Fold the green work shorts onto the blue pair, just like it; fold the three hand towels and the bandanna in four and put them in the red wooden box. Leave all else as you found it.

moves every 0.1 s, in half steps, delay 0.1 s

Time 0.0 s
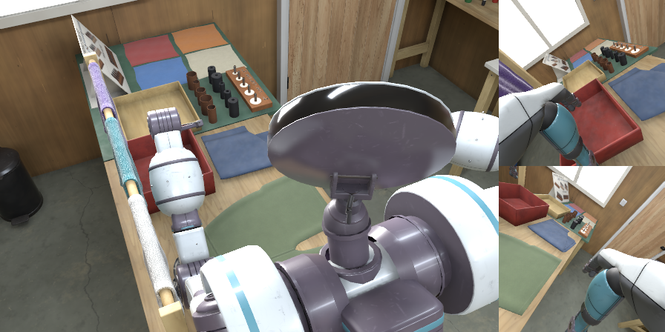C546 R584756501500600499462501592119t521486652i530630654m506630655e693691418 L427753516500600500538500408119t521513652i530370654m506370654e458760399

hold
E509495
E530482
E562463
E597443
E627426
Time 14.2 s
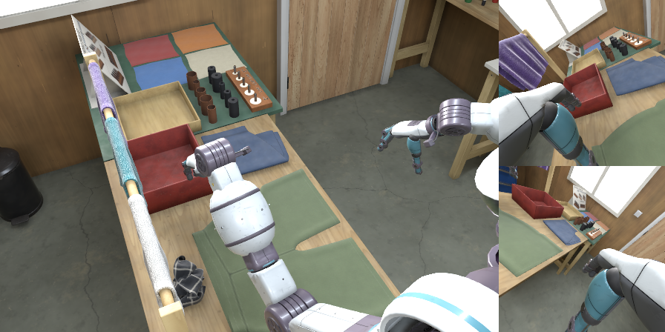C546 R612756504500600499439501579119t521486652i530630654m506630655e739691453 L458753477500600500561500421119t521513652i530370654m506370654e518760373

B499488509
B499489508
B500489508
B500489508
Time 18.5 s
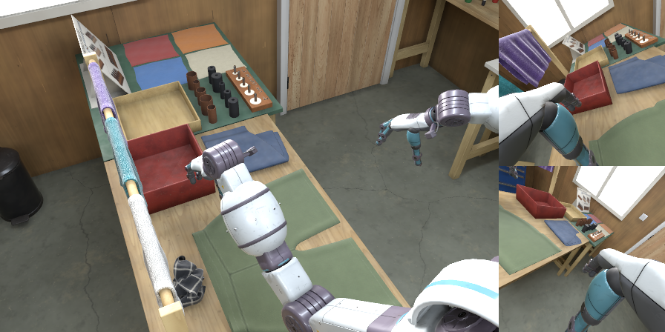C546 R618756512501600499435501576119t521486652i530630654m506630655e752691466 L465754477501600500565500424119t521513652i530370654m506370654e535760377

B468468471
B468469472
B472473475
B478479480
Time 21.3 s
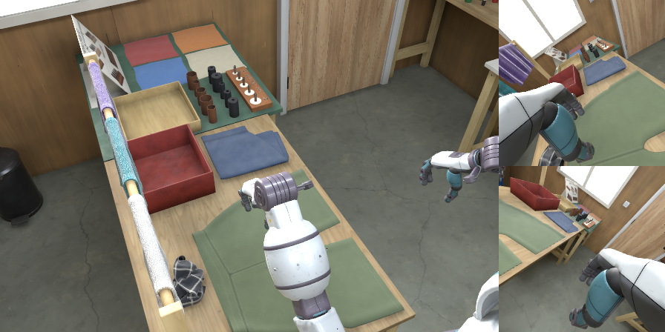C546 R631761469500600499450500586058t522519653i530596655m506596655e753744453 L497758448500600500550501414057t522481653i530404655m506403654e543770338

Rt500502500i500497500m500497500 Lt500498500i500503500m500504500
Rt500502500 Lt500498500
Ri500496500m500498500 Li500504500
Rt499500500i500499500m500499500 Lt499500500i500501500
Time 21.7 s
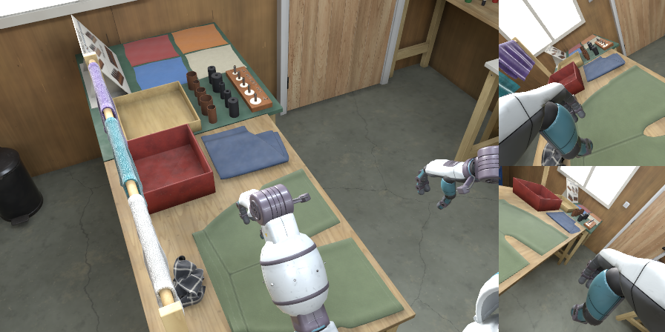C546 R629762467500600500450500587048t522523653i530592655m506592654e750746452 L496759444500600500550500413048t522477653i530408655m506409654e543771336

Rt500501500 Lt500499500
hold
R499500499 L499500499
hold
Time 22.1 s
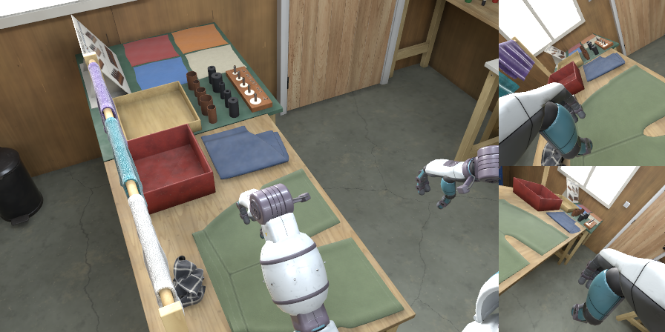C546 R629762467500600500450500587046t521525653i530591655m506591654e750746453 L496759444500600500550500413046t521475653i530409655m506409654e543771336

L499502499
hold
hold
hold
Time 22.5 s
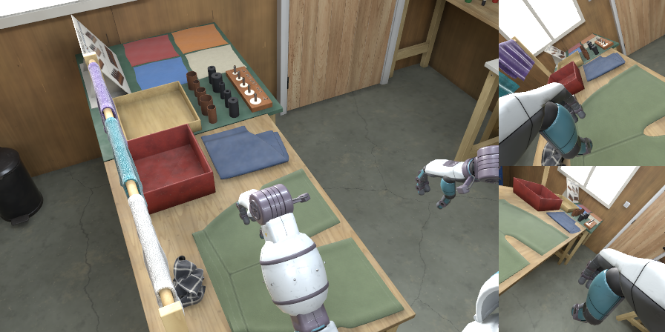C546 R628762467500600500450500587046t521525653i530591655m506591654e750746453 L495759444500600500550500413046t521475653i530409655m506409654e543771336

R484508491499502501500 L496506483500502500500
R463516478 L489512464500504500500
R440528462500504500500 L481522443500504500500
R428532452501506499500e407560493 L475526432501504499500
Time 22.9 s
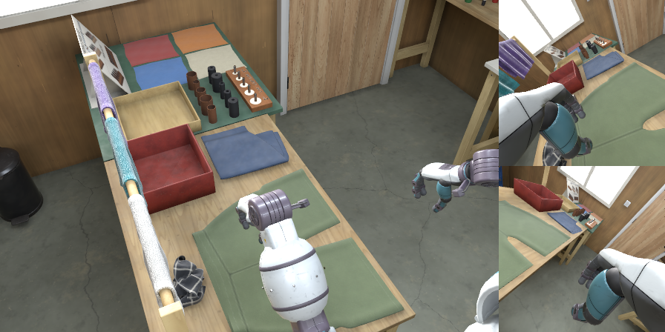C546 R622765463500600499452500588046t521525653i530591655m506591654e742752451 L494761438500600500548500412046t521475653i530409655m506409654e543772330

R425536443500506500500 L476534425501506499500
R427536440500506500500 L476534425500506500500
R433538437500506500500 L477536426500506500500
R435538434500506500500e415548469 L479536428500506500500e517508432
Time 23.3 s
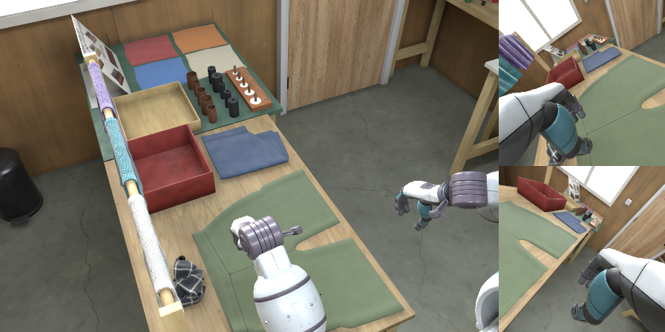C546 R608772451500600499456500590046t521525653i530591655m506591654e723765447 L489768423500600500544500410046t521475653i530409655m506409654e545773314

R439538430500506500500e423542469 L480540429500506500500
R443538425 L482542433
R450536421500504500500 L482542436500504500500
R457534416 L484542440
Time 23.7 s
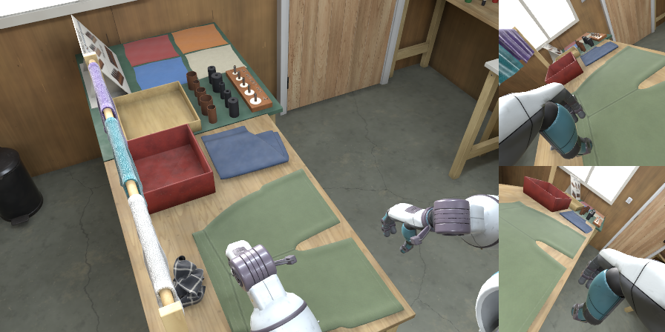C546 R596780436500600500459500591046t521525653i530591655m506591654e709773439 L485776409500600501541501409046t521475653i530409655m506409654e549775301

R464534411500504500500e448532453 L484542443499504499500
R469532411 L486542447
R477530415500502500500 L489538452500502500500
R483526423500502500500 L492534461500502500500
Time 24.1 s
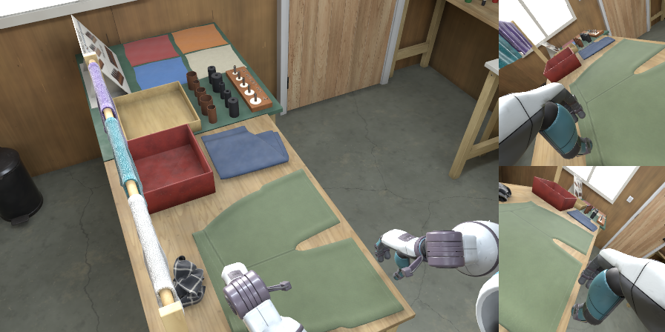C546 R590786418500600500461500592046t521525653i530591655m506591654e699779429 L482785398500600500539500408046t521475653i530409655m506409654e553775291

R488520438500502500500 L494526471
R490512457 L495520479500502500500
R496508478
L500506497
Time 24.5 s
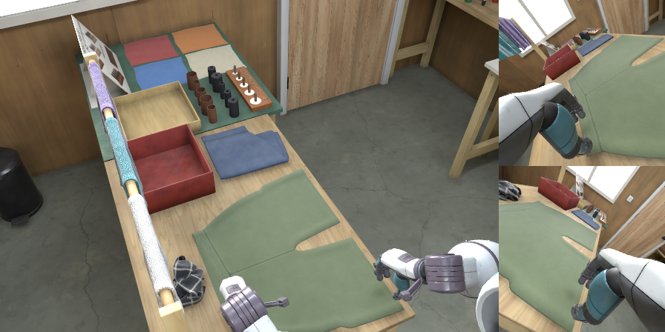C546 R588789408500600500462500592046t521525653i530591655m506591654e696782423 L481789393500600500538500407046t521475653i530409655m506409654e555775287

hold
hold
hold
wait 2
L501500501
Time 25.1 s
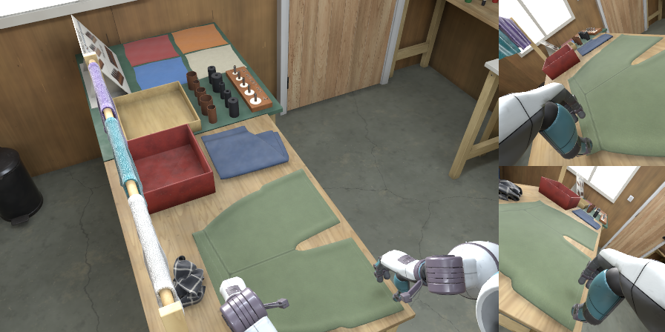C546 R588789408500600500462500592046t521525653i530591655m506591654e696782423 L482789393500600500538500407046t521475653i530409655m506409654e555775287

R501500501 L503500503
hold
hold
hold
R500510500 L499510501
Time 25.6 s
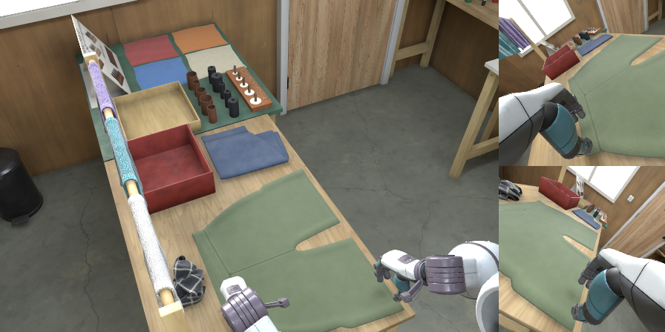C546 R589789408500600500462500592046t521525653i530591655m506591654e696782423 L482789394500600500538500407046t521475653i530409655m506409654e556775287

R500522500500502500500 L497520503
R503534500 L497534506e513508506
R503538500 L498538506e515510508
R504540498 L497542506e513508506
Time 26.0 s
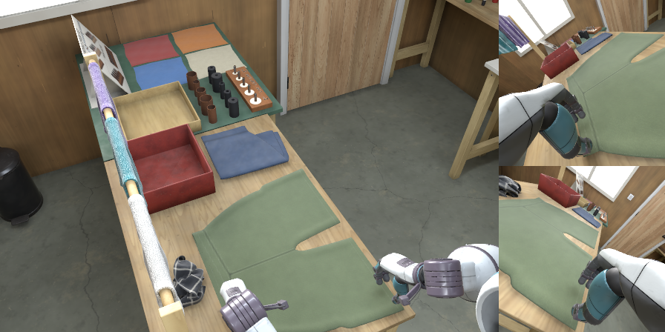C546 R589795408500600500462500593046t521525653i530591655m506591654e699783421 L481795395500600500538500407046t521475653i530409655m506409654e557776288

R503538497 L496536504499500501500e510506504
R501528499 L496528504
R501522499 L499522504
R500512500 L500512503
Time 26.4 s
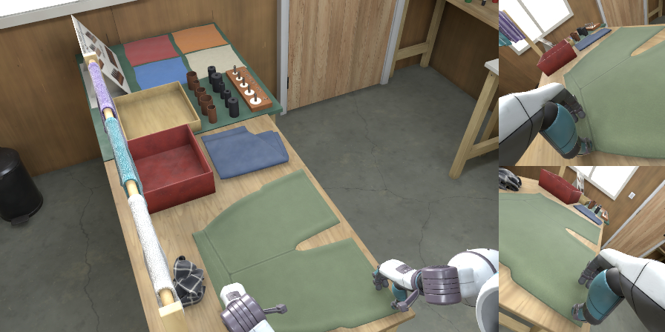C546 R589801408500600500462500593046t521525653i530591655m506591654e703783420 L481801395500600500538500407046t521475653i530409655m506409654e559777289

hold
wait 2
R500502500 L500502500
R500504500 L500504500
R500506500 L500506500
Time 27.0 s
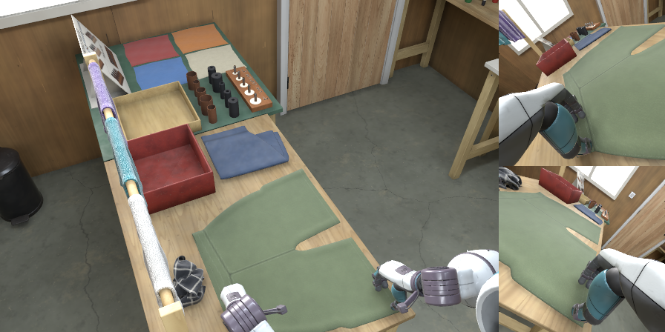C546 R589802408500600500462500593046t521525653i530591655m506591654e703783420 L481802396500600500538500407046t521475653i530409655m506409654e559777289

R500506500 L500506500
R500506500 L500506500
R500506500 L500508500
R500506500
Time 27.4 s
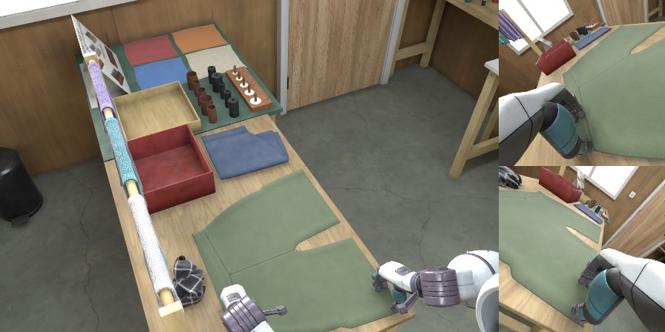C546 R589803408500600500462500593046t521525653i530591655m506591654e704783420 L481803396500600500538500407046t521475653i530409655m506409654e560777289

R500506500 Lm500499500
R500506500
R500506500 L500506500i500499500
R500506500
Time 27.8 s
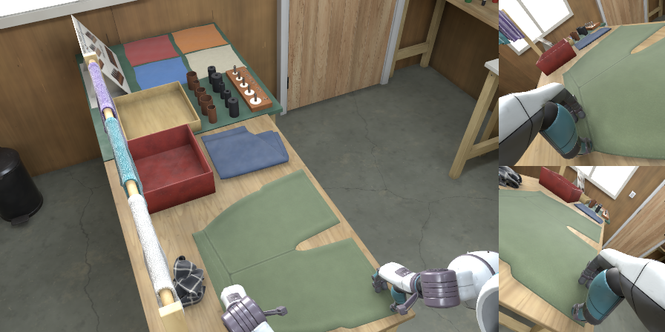C546 R589804408500600500462500593046t521525653i530591655m506591654e704783420 L481803396499600500538500407046t521475653i530409655m506409654e560777288

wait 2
Rt500503500i500495500m500497500 Lt500496500i500504500m500503501
R500506503t500505500i500494500m500495500 L499506501t500495500i500506500m500504500
R499506504i500493500 L497506503t500495500m500505500
Rt500505500i500493499m500495500 L497508503t500495500i500506500m500505500
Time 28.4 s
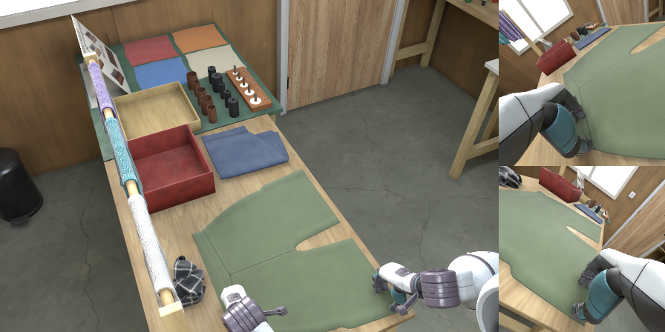C546 R589804408499600500462500593040t521528653i530587655m506588654e704783420 L481803396499600500538500407040t521472653i530412655m506412654e560777289

R497506503t500504500i500493499m500495500 L497506503t500495500i500506500m500505500
Rt500504500i500493500m500495500 L499506501t500495500i500507500m500505500
R499506504t500505500m500495500 L497506503t500495500i500507500m500505500
R499506504t500505500i500494500m500495500 Lt500495500i500508499m500505500
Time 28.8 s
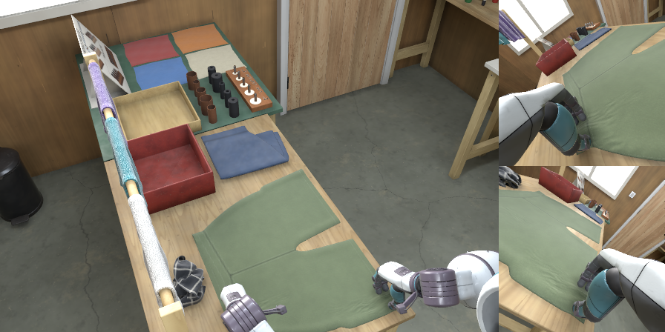C546 R589804409499600500462500593031t521531653i530582655m506582654e704783420 L481803396499600500538500407031t521468654i530417655m506417654e559777289

R499506504t500505500i500492499m500495500 L497508503t500495500i500508499m500505500
Rt500506500i500492499m500495500 Lt500494499i500508499m500505500
R500506503t500506499i500493499m500495500 L497506503t500494499m500505500
R499506504t500506499i500494499m500495500 Lt500494500i500506500m500505500
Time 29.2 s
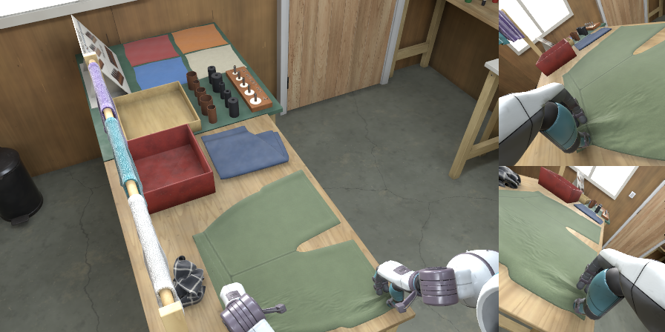C546 R589804409499600500462500593018t521536654i530574655m506575654e704783420 L480803397500600500538500407018t522463653i530426655m506424654e559777290

Rt500506500i500494500m500495500 L497506503i500506500m500505500
R499506504i500495500m500495500 Lt499495500i500506500m500505500
Rt500501500i500494500m500495500 L499506501t499493499i500508499m500505500
Rt500500499i500498499m500495500 Lt499497499i500508499m500505500
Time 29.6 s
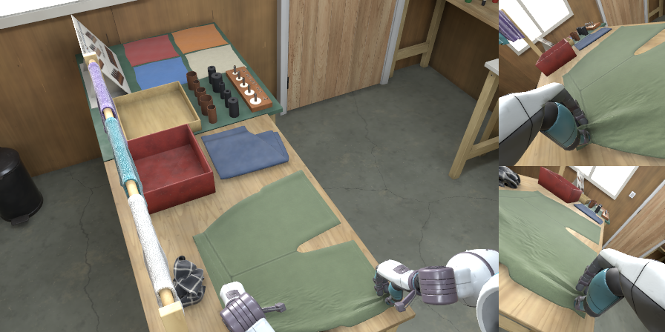C546 R588804410499600500462500593011t521539654i530570655m506570655e704783421 L480803398500600500538500407010t522460654i530430656m506429655e558777290

R499506501m500494500 L497508500i500503499m500505500
R500506500m500494499 Lm500506500
Rm500494500 L499506499m500506499
Rt501512497i499494498m500498498 Lt500496499i500503499m500501499
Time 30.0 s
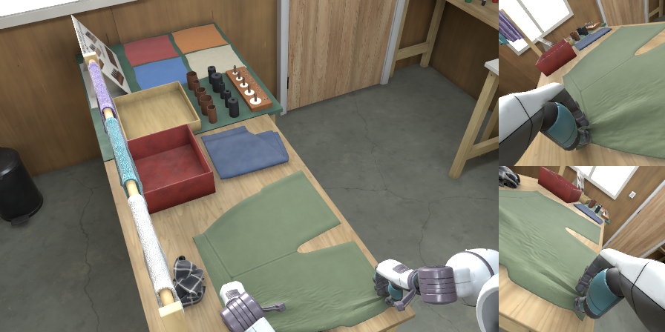C546 R588804410500600500462500593009t521538653i530569655m506564655e704783421 L480803398500600500538500407006t522460654i530433655m506435655e558777291

Rt502521494i499488495m500495496 Lt501486496i500509497m500503498
Rt503528491i499483493m500493495 Lt502477493i499515495m500506497
Rt503522492 Lt503471490i499518493m500508496
Li499518492
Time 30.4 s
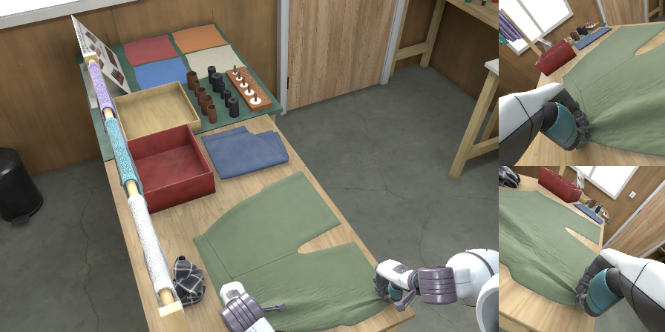C546 R588804410500600500462500593000t521546652i529566654m505563653e704783421 L480803398500600500538500407002t522458653i530435655m506436654e558777291

Rt503521492m501493497 Li499518492m501508496
hold
Ri500484494m501492497
R500502500t503521492 L499504499t502472490
R500488500t503522492m501492496 L499496499
R500472500i500484493m501492496 L497486500
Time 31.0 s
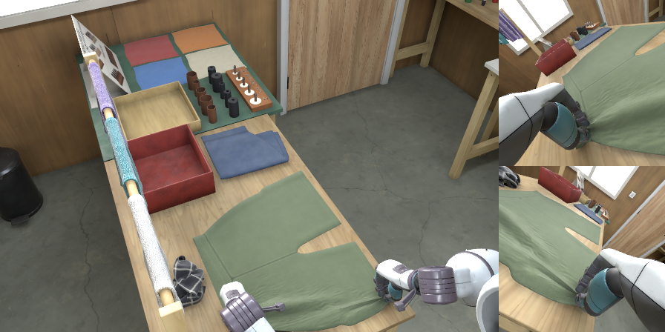C546 R588804410500600500462500593000t522546652i529565654m506562654e703783421 L480803398500600500538500407001t522457653i532436655m506436654e558777290

R497448506t502522492i499483493 L496474502m501509496
R496430510e466494518 L496464504
R495424517t502522492 L496462507m500509496
R491424522500498497500m500492496e459506485 L494462510501498499500i497518492
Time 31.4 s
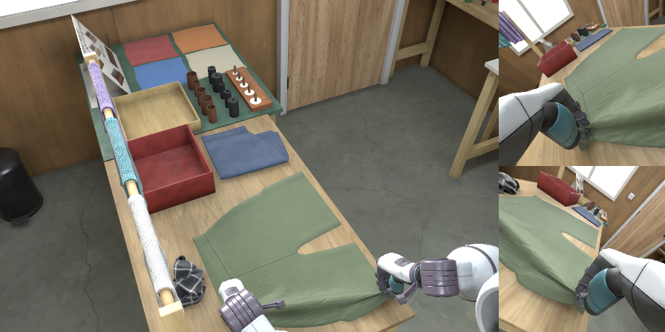C546 R588792412499600500462500593000t521547652i528566654m506561654e698782423 L480797399500600500538500407001t522457654i532436655m507436655e555776291

R490430526501498499500e461526430 L494464513
R487432529503500500500t503523491m501492496e457534400 L492464515
R488438535i501482492e452526409 L492466517501500501500
R487436542506502500500e445514432 L491466519
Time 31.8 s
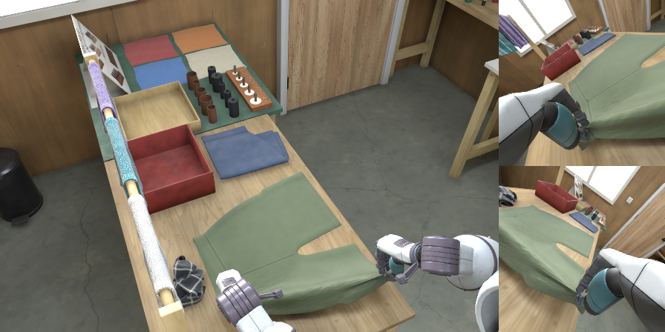C546 R585778417500600500462500592000t521547652i528566655m505561654e689787408 L478790401500600501539500408001t522457654i531436655m505437654e552775295

R484442548507500501500e445506459 L490470523501500501500
R482446551507500501500i500482493e447500482 L489474525501500501500
R479448554509500502500e451494507 L490476526504500501500
R478450555509500502500m501492496 L489474528
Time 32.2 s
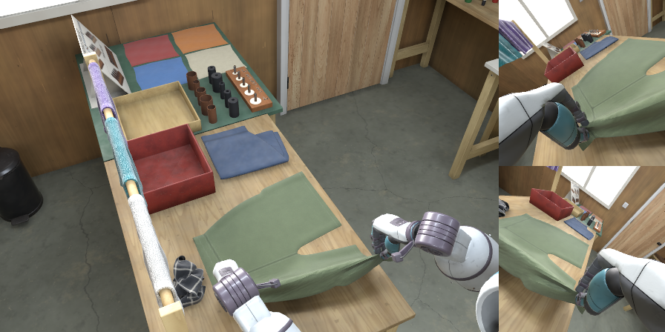C546 R582766427499600504462496592000t522547652i529565655m506561654e678787403 L476784406499600502539502408001t522457654i531436655m505437654e548774299

R478456558507500504500 L489478528504500501500
R475460561507500504500 L486478531
R475464564507500504500 L488484532503500503500
R475468564509500502500m500491496 L488484532503500503500
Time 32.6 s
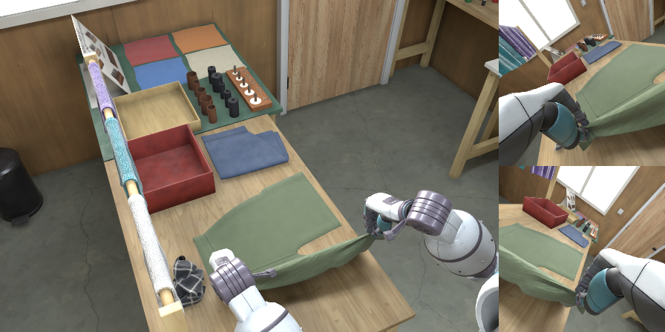C546 R576758439497600509462491592000t522546652i529565655m507561654e670784410 L474779412499600505539505408001t522457653i531436655m505437654e545773305

R475472567507500504500 L488488532504502501500
R473476567507500504500t502524491i500482492e485482543 L486486533504500501500
R473480570507500504500 L486490533i497519492
R474484571506500503500t502525491 L486492533503500503500
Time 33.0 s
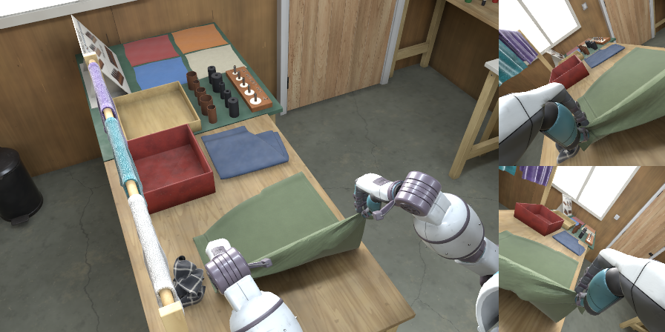C546 R572753451495599513462486591000t522546652i531564655m506560654e667781416 L471777418498600507538507408001t522457653i531436655m505437654e543772309

R474492571 L485496535t503472490
R473494572i495486494 L485496535e492496536
R472498574501500501500 L485498535i504521492m501506497
R472502574i496485493e491482535 L486502536
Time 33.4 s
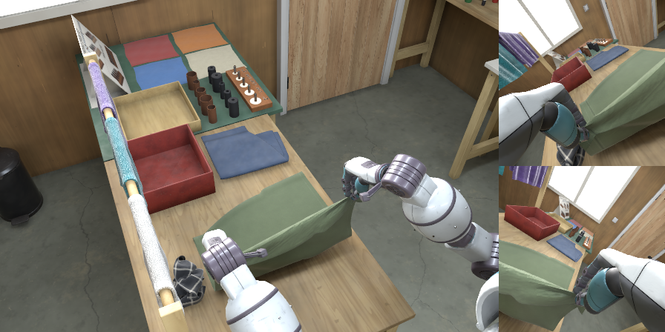C546 R565750467494599515462484591000t521547653i532562654m506560655e662776425 L468775426497600508538508408000t523456654i525434655m506439653e540770317

R473508572500500500500t503525490i497484493e492482533 L486504536t501472490
R473510572e489480530 L486504536499500499500t501471489i501521491m501507496
R472514574497500500500e492476539 L488508535m501507497
R471520571494500500500e505466563 L485510535497500500500
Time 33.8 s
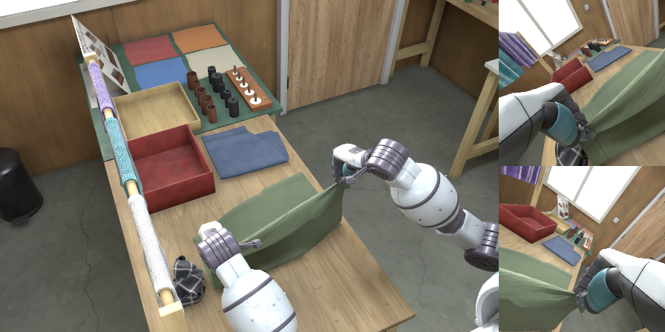C546 R560751480495599515462484591000t521547653i529563655m506560655e660773430 L465776432497600507538508408000t525456654i531435656m506439653e538769322

R473524572493500499500i500483492e519456584 L486514533497500500500i492518492
R474528571493500499500e523450588 L485512535497500500500
R476532569493500499500e525446584 L488516532496500499500
R475536567491500498500e523444579 L486518531496500499500i497521491
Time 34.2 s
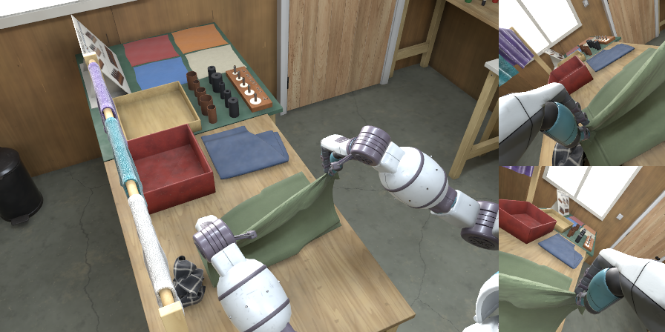C546 R553757496497599510462490592000t521547653i529563654m506560655e663762449 L462779440498600505538505408000t524455654i531435656m507441653e535766331

R476534559491500498500e520444574 L487518529
R480536552493500499500e513458552 L490520526497500500500
R487532542494500500500e504478525 L493516517497500500500
R490522529494500500500 L495508512497500500500
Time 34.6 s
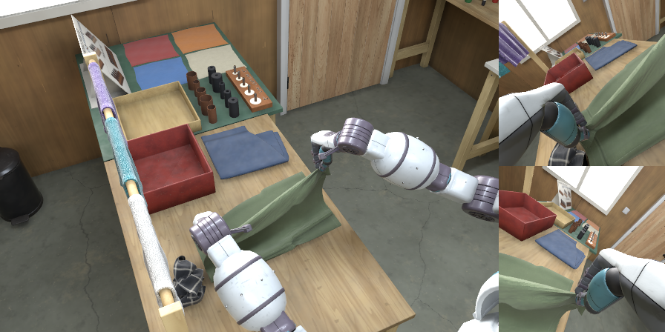C546 R549763506499600505462495592000t521547653i529563654m506560655e664754459 L460783445499600503538503408000t524455654i526435655m507441653e534765335

R496514513497500500500 L497506503
hold
R503502500
hold
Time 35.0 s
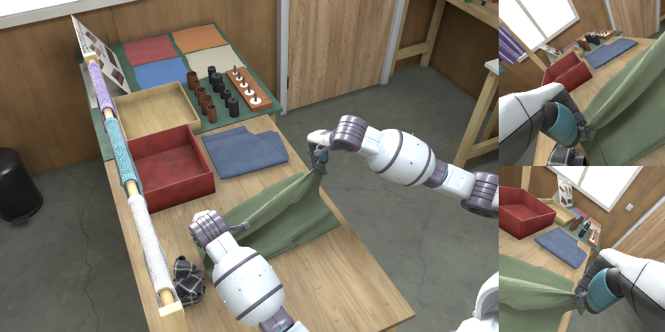C546 R547766510499600503462497592000t521547653i529563654m506560655e663753460 L460784447500600501538501408000t524455654i526435655m507441653e534764337

hold
hold
hold
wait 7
R505494488501500501500 L501496493
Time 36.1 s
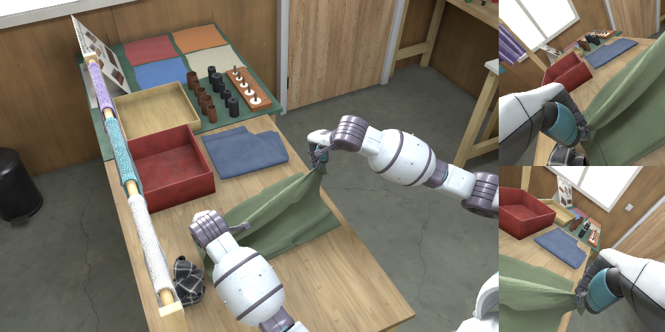C546 R547766510499600503462497592000t521547653i529563654m506560655e663753460 L460784447500600501538502408000t524455654i526435655m507441653e534764337

R511484475504500501500 L505490486
R517474459506500502500 L509484475501500501500
R522468448507500501500 L512482468
R525468442507500501500 L514482467504500501500
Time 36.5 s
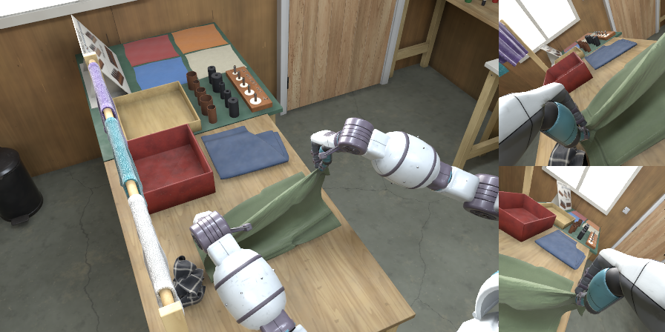C546 R550762504497600506462494592000t521547653i529563654m506560655e665755459 L461782444499600502539502408000t524455654i526435655m507441653e534765335

R525468442507500501500 L512482468
R525474442506500503500e519510493 L514486467
R525474442506500503500e518510495 L514486467501502501500
R524478441504500501500e515510492 L514488467
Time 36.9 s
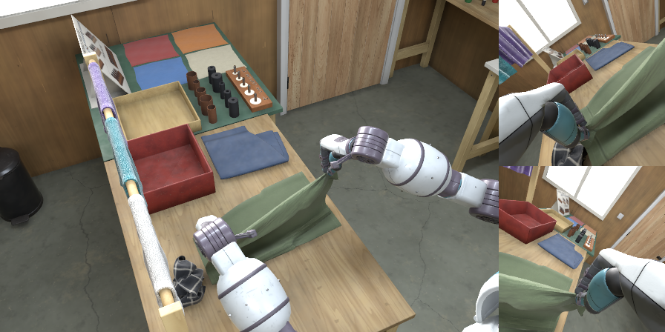C546 R555755491495599512462487592000t521547653i529563654m506560655e670758457 L464778437498600504538505408000t524455654i526435655m507441653e536767327

R526482438504500501500e511514488 L512490465501500501500
R523482438e508512488 L512490465
R526486438501500499500 L512494465501500499500
R525486439501500499500 L512494468
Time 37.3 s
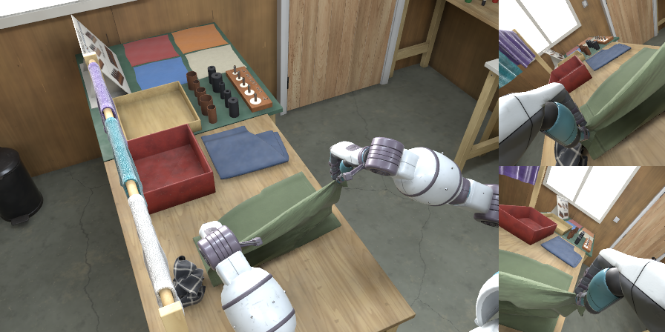C546 R560751479494599514462484591000t521547653i529562654m506560655e673761454 L467776430497600506538506408000t524455654i526435655m507441653e538769320

R525490439 L511494470
R525490436503500500500 L512494468500500500500
R521490444e502508491 L510494471501500501500
R505496483i499483493 L504500490
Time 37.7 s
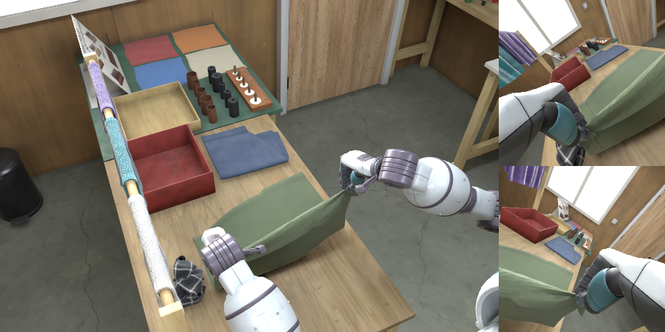C546 R565749467493598516462482591000t521547653i529562654m506560655e674764451 L469775424497600507538507408000t524455654i526435655m507441653e540770314

R487504529 L495506514
R478512561 L487512529
R475518567496500499500 L486516533497500500500
R477522562494500498500e498488514 L488516529497500500500
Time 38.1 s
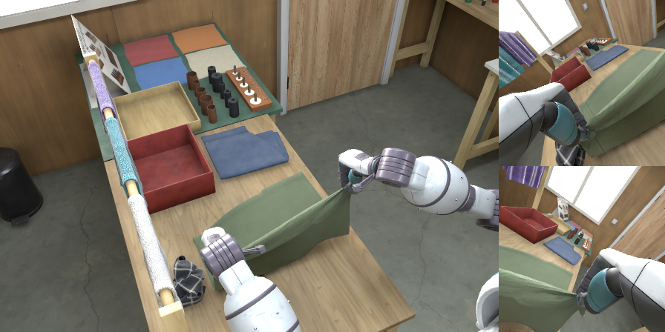C546 R562751475494599515462484591000t520547653i526563655m506561655e673762453 L468777428498600506538506408000t524455654i526435655m507441653e539770318

R478526558493500499500e498488511 L489514528497500500500
R479534556493500499500e500492508 L490518526497500497500
R480542555494500497500 L490520526497500497500
R480546552494500497500 L490522526496500499500
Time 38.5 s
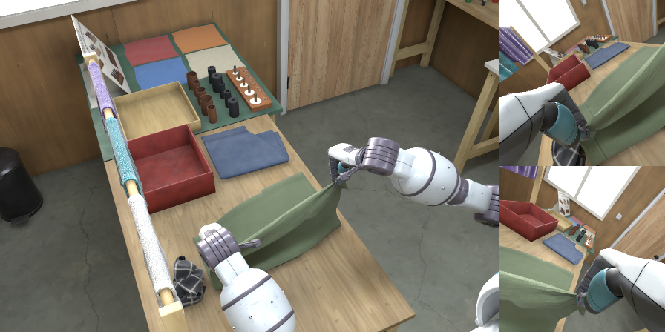C546 R558758486496599510462489592000t520547653i526563655m506561655e672760454 L465780433499600504538504408000t524455654i526435655m507441653e537768323

R481548548496500499500 L490522523
R483552543494500500500 L490520520497500500500
R487554539494500500500 L493520517
R488552535496500499500 L495520517497500500500
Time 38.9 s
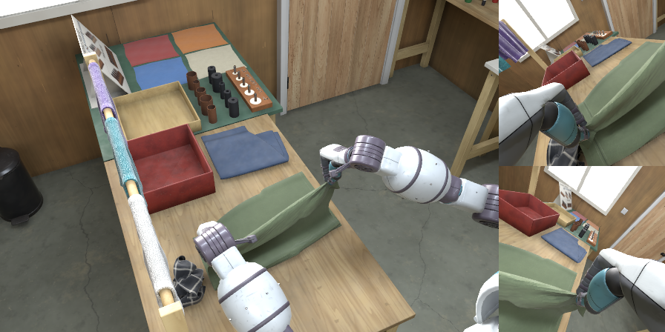C546 R554768494498600506462494592000t520547653i526563655m506561655e671760454 L463785438500600501538502408000t524455654i526435655m507441653e536767327

R490548529496500499500 L495518514
R491540522e501500501 L495514512
R495530514 L496512507
R498516506500498500500 L499504504500500500500
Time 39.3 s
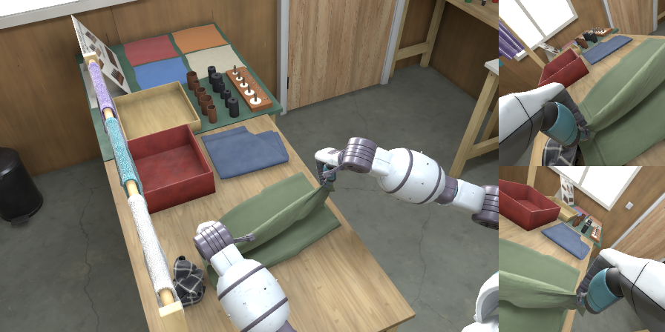C546 R552776499499600504462496592000t520547653i526563655m506561655e671761454 L462788440500600500538501408000t524455654i526435655m507441653e536767330

hold
R500500500500500500500
hold
hold
hold
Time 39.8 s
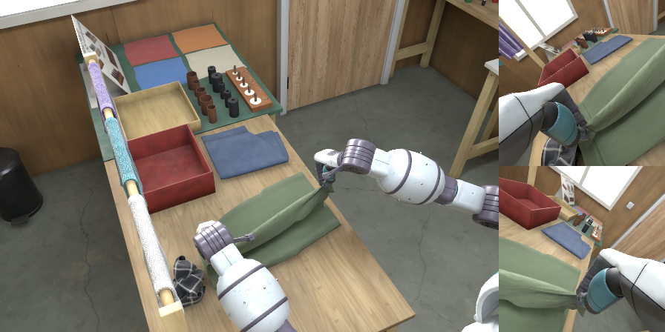C546 R552777499499600504462496592000t520547653i526563655m506561655e671761454 L462788440500600500538501408000t524455654i526435655m507441653e536767330

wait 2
R498506509496500499500 L499504504496500499500
R491516519494500498500 L496510510494500498500
R488528532490500496500 L492514517493500496500
R485536538488500495500 L491518522490500496500
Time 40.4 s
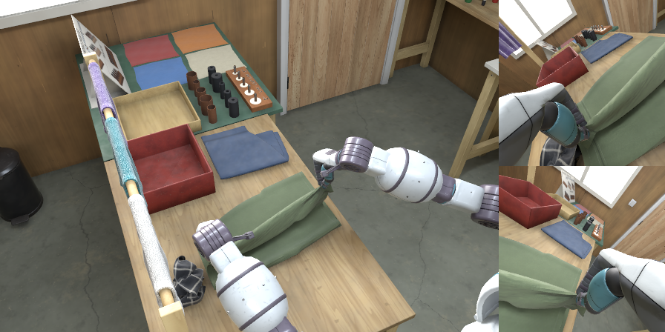C546 R551779501500600501462499592000t520547653i526563655m506561655e670760454 L462789441501600498538498408000t524455654i526435655m507441653e535766331

R484536542486500495500 L490518523488500495500
R483536543486500495500 L491518525488500495500
R484536545487500496500 L490518523488500495500
R483534543488500495500 L489516525489500498500
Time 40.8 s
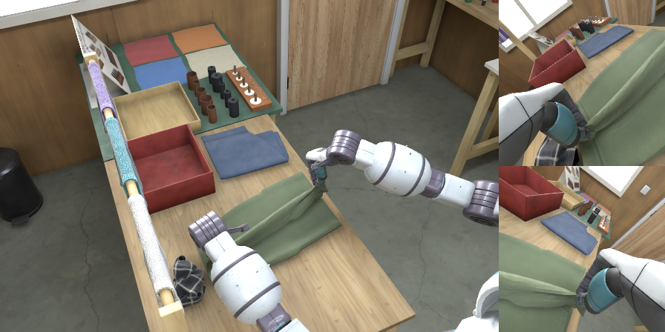C546 R547788510504599490462511592000t520547653i526563655m506561655e662756456 L460794446505599489538488408000t524456654i526435655m507441653e532762341

R484534545487500494500 L487516526487500496500
R483532546486500495500 L489516528486500495500
R484532548486500495500 L489518528484500494500
R484532548484500494500 L489518528484500494500
